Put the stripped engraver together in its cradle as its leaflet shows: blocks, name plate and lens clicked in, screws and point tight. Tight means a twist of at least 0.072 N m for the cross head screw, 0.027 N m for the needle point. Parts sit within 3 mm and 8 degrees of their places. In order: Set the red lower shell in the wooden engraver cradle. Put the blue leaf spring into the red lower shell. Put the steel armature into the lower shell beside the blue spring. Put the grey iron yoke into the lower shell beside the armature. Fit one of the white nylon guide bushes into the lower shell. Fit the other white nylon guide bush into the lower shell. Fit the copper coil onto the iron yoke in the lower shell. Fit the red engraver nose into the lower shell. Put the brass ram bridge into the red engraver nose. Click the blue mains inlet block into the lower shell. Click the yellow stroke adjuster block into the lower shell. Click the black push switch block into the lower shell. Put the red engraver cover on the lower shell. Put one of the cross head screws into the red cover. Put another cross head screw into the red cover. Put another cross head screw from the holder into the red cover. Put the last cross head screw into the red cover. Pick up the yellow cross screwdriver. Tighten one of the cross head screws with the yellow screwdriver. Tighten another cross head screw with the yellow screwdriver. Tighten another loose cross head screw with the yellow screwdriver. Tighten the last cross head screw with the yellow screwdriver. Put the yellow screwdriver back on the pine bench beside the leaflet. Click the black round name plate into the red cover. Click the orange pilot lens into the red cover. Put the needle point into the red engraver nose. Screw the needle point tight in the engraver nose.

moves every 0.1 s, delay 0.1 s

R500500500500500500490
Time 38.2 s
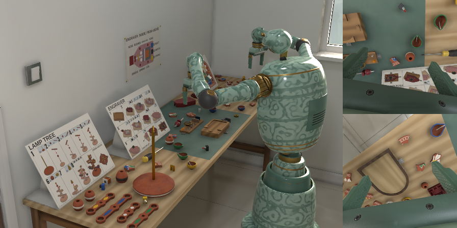C522 R644710963500600500427500431110e710669939 L535711797499600500428500431110e549685733

R503504503 L500495505502504500500
R506510509500501500500 L501489514505510499500e492503509
R509515513 L501485520506514499500e491498512
R512522519500501500500 L501482524509519499500e491496512
R515528524500502500500 L501480526512524499500
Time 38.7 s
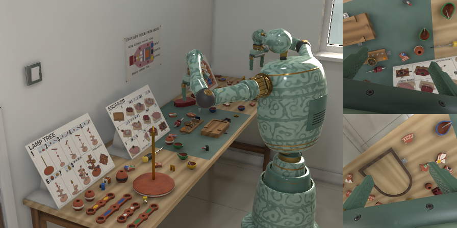C522 R647717969500600500427500432100e712673939 L535705805502599510415507447110e546685738

R517533527500503500500 L501480527514527500500
R517533528501504500500 L501481526515527501500
R518533528501504500500 L502481525516527503500
R518532527501503500500 L501480525517526504500
R516531526501503500500 L501479527516525505500
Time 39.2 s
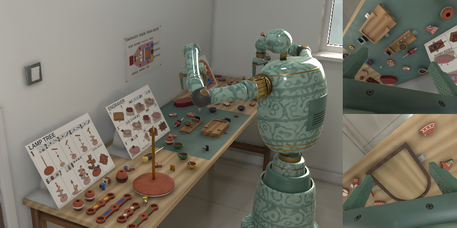C522 R656733982500600500423500437100e713681940 L535696818509594532401511493110e542687744

R515528524 L501478529516524506500
R513523520 L501478528513518506500
R510519516500501501500 L501481523508511504500e492497522
R506511510 L501487514504505502500e495494514
R502504503501500500500 L501495505e499497503
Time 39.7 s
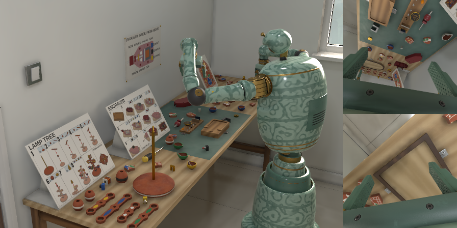C522 R663747994500600499421499439100e711688940 L536685832514587547404500528110e537689757

L500499500
L500500499500500500500
hold
hold
B502499506
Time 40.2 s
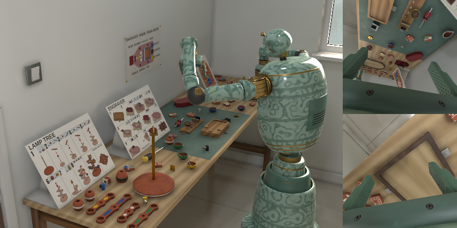C522 R663747994500600500421500439100e711688940 L536685832514587548404500528110e537689757

B505496518
B509492533
B513489547
B516487558
R500499500 B519486566
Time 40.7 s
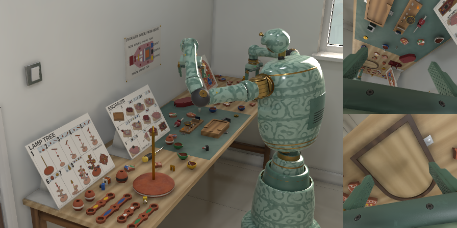C522 R636747998500600500430500428100e691688952 L532684820507587549401500515110e544689746

B521485570
B521484572
B520484571
B518486565
B516488555
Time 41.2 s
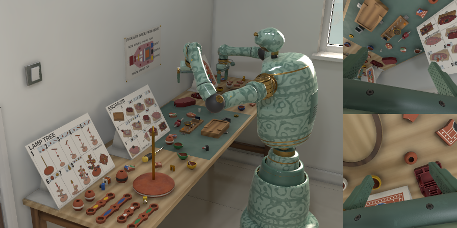C522 R585747996500600500451500413100e650688965 L530685797494587549401500489110e561689728

B513490544
B509493531
B504496515
hold
hold
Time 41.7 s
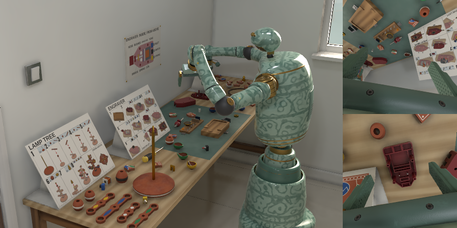C522 R566747991500600500460500408100e634688967 L531685788490587549402500479110e568689723

hold
hold
hold
hold
R497515502
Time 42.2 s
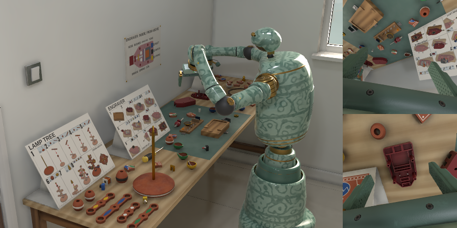C522 R566747991500600500460500408100e634688967 L531685789490587549402500479110e568689723

R492531504
R491539505500501500500
R493538505
R496532503
R498525501
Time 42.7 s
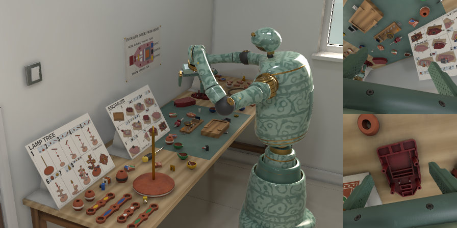C522 R563765994500600500459500409100e626697963 L531685789490587549402500479110e568689723

R500519500
R501515500
R501513500
R500511500
R500507499
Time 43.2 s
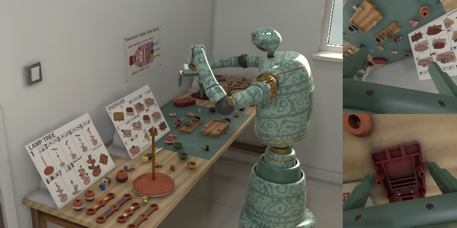C522 R562773994500600500459500409100e625700961 L531685789490587549402500479110e568689723

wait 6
R500499500
hold
hold
hold
R500499500500500500497
hold
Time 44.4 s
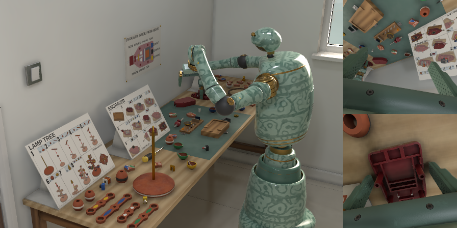C522 R562774994500600500459500409100e624701961 L531685789490587549402500479110e568689723

R501499500500500500497
hold
R501500500500500500497
R500500500
R500500500500500500497
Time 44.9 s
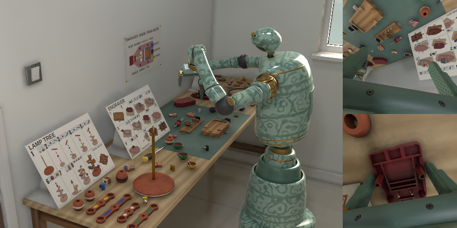C522 R562774994500600500459500409091e624701961 L531685789490587549402500479110e568689723

hold
R500499500500500500497
hold
R500499499500500500497
hold
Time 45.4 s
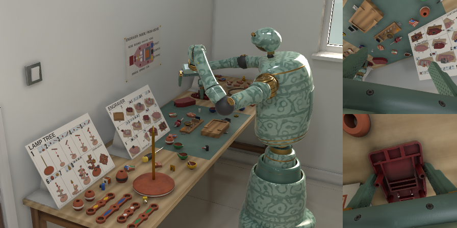C522 R562774994500600500459500409085e624701961 L531685789490587549402500479110e568689723

R501499500500500500497
hold
R501494500
R500484500
R500471500
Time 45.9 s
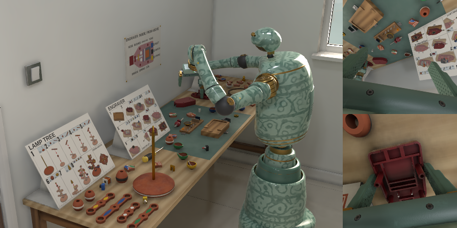C522 R562772994500600500459500409084e624701961 L531685789490587549402500479110e568689723

R500460499
R501454492500498500500e512476509
R502453481500494500500e516475510
R504462467500491500500
R504477454499488500500
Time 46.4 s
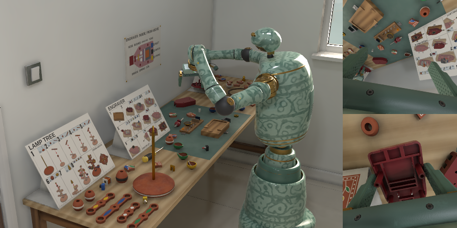C522 R563749986500600501466501406084e632689966 L531685789490587549402500479110e568689723

R505490447499486500500
R505497444499485499500
R506499443499483499500
R505499443499482500500
R505499443499481500500
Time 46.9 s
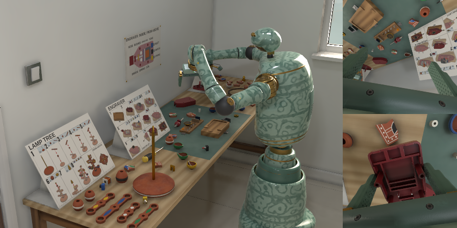C522 R565747960500600501491501400084e636688968 L531685789490587549402500479110e568689723

R505500443499480500500
R505500443499480499500
R506500442499480499500
R506500442499479500500
R506499443499479500500e477498489
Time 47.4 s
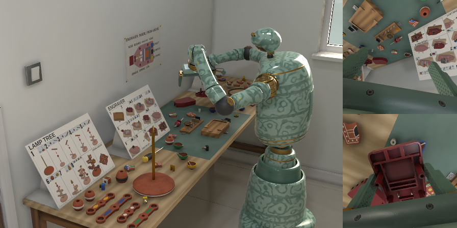C522 R567747929500600501528501404084e630688966 L531685789490587549402500479110e568689723

R505499443499479500500e472497485
R505499444499479500500
R505499444499480500500
R505499444499481500500
R506499444500481500500
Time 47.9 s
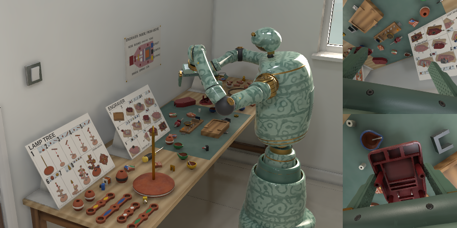C522 R570747899500600500562500422084e615688957 L531685789490587549402500479110e568689723

R506499444500482500500
R506501444499484500500
R506505445499485500500
R505513450499487500500
R504521457499489500500e481523467
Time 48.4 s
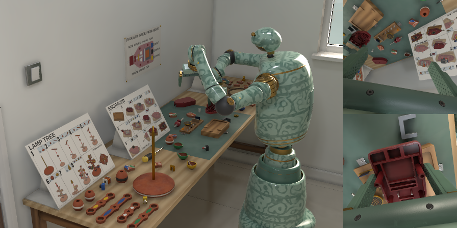C522 R572749869500600501583500445084e597688939 L531685789490587549402500479110e568689723

R503526467499491500500
R502527477499494501500
R502521487
R501510495
R500502500500500500500
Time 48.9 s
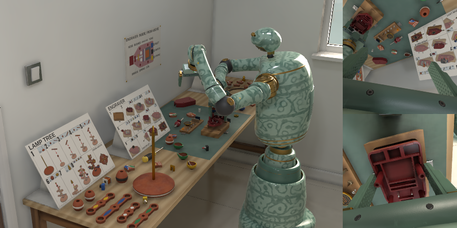C522 R573761856500600500589500455084e590699925 L531685789490587549402500479110e568689723

hold
hold
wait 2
R500501499
R501506499501500500500
R501509500
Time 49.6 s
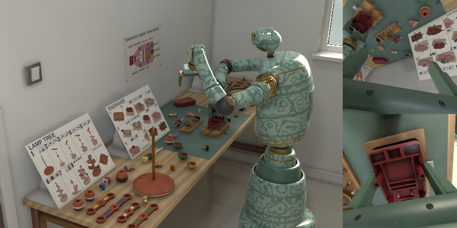C522 R573763856500600501589500455084e590700924 L531685789490587549402500479110e568689723

R501506500
hold
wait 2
R500500500
R500501500
hold
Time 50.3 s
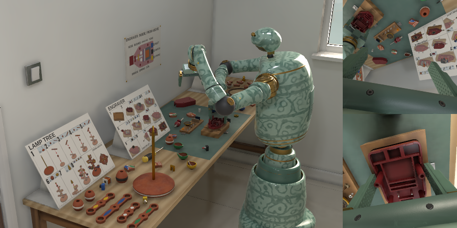C522 R573765856500600501589500455084e590702924 L531685789490587549402500479110e568689723

R501502500
R501502500
R500502500
R500502500
R501502500
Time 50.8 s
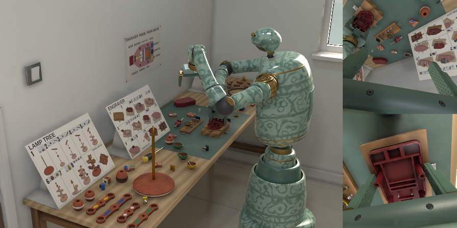C522 R573766856500600501589501455084e591703924 L531685789490587549402500479110e568689723

R501502500
R500502500
R500501500
hold
hold
hold
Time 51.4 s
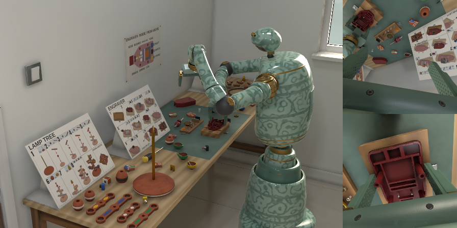C522 R573767856500600501589501455084e591703924 L531685789490587549402500479110e568689723

R501500500499500500505
hold
R500500500500500500500
R500500500
R500498500
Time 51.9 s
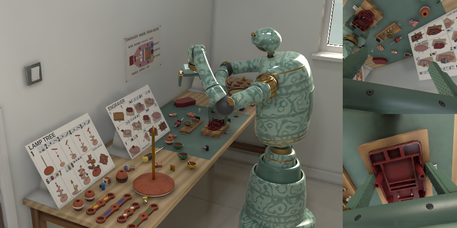C522 R573767855500600501589500455089e591704924 L531685789490587549402500479110e568689723

R501495500
R501490500
R500486500
R500482500
R501480500
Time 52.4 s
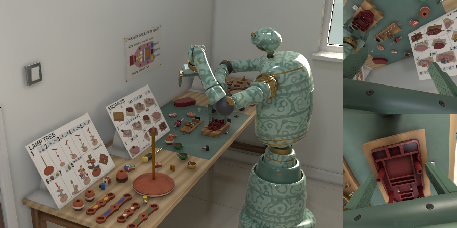C522 R573763856500600501589501455089e590701924 L531685789490587549402500479110e568689723

R501484500
hold
R500498500
hold
hold
R493488507500511500460
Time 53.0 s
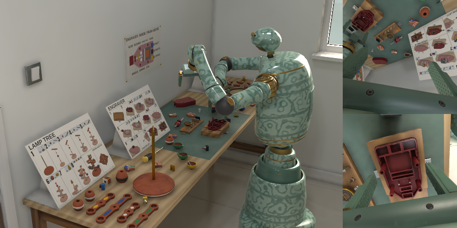C522 R573757855500600501589500455089e590696925 L531685789490587549402500479110e568689723

R486478515500523500460
R482479519500530500460e504481512
R481485519500532500467
R480491520500533500500
R480494519500534500500
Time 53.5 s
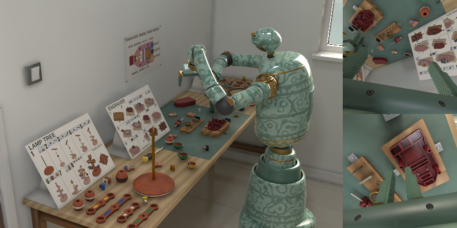C522 R565749864500600500559500419016e592686930 L531685789490587549402500479110e568689723

R481498519500534500500
R481500519500533500500
R481503519500533500500
R481507519500533500500
R481513519500534501500
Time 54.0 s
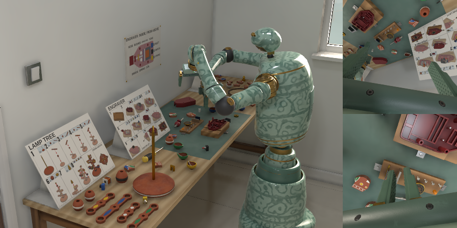C522 R554749874501600500499500400016e593683933 L531685789490587549402500479110e568689723

R481518519500532501500
R484523516500524500500
R488523512500515500500
R494514506500507501500
R499505502
